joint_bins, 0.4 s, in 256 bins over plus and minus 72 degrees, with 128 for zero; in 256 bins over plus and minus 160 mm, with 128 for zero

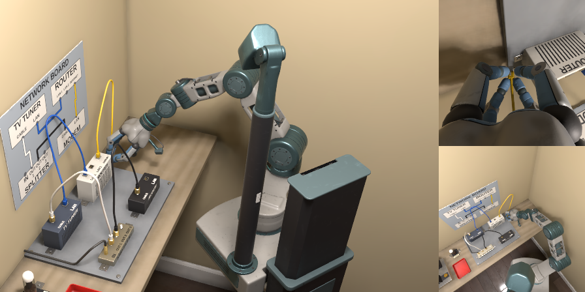R joints 57 -91 33 98 -23 10 -32, 541 280 60, 26 64 -72, 11 73 68, 15, tips 0 -20 158, 20 0 158, 0 14 156, -16 0 157. Torso joints 552. Base. Camera -909 912 1312, 64 -47 -61, -55 -83 7

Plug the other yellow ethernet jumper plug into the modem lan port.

128 128 127 128 128 129 128 1 128 128 128 128 128 128 128 128 128 128 128 128 128 128 128 128
